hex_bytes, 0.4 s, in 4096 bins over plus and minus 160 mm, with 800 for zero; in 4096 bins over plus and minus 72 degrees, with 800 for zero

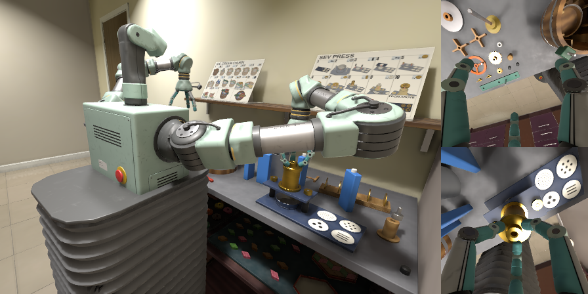R 262 236 654, 1 100 1, -28 1 -96, 36, tips 0 -27 146, 25 8 146, -19 17 145. L -200 118 1158, 0 100 0, 80 0 -60, 142, tips 0 82 147, 71 -41 147, -71 -41 147. Base. Camera 1213, 1 28 96, 100 -4 0

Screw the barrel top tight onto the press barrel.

89181172C7F38007BAD238008857E67437C07CF8787907D6800800800800800800000800800800800800800800800800800800800
